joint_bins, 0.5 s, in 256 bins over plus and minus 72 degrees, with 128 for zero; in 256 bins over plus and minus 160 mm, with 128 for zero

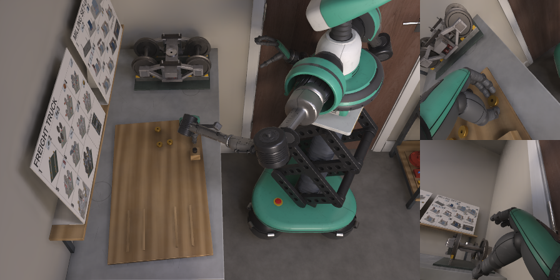R joints -29 34 -13 125 11 37 26, 363 -97 91, 70 69 -15, 29 -9 95, 96, tips 15 -12 123, 21 106 124, 4 106 125, -13 107 122, -28 104 102. L joints 33 96 -45 104 128 -51 -70, 404 390 25, 1 0 -100, -48 87 0, 27, tips 15 -26 124, 23 -69 125, 6 -67 125, -10 -40 66, -21 -39 60. Torso joints 253. Base. Camera -150 1215 1299, 31 -52 -79, -87 -50 -1

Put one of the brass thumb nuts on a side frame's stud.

128 128 128 128 128 128 128 255 128 128 128 128 128 128 128 128 128 128 128 128 128 128 128 128 128 128 128 128 128 128 49 128 128 128 128 133 128 128 131 128 128 128 128 128 128 128 128 128 128 128
